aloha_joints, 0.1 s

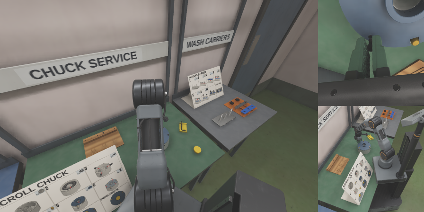R joints 55 33 107 0 40 -73, 311 -364 114, 0 0 -100, -30 95 0, 8. Torso joints 578. Base. Head -59 41. Camera -17 93 765, 39 -65 -65, -86 -51 0
[0.967, 0.570, 1.874, 0.002, 0.701, -1.270, 0.09, 0.578, 0.000, 0.000, 0.000, -1.035, 0.713]

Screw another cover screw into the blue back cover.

[0.970, 0.570, 1.874, -0.014, 0.702, -1.269, 0.00, 0.578, 0.000, 0.000, 0.000, -1.034, 0.713]
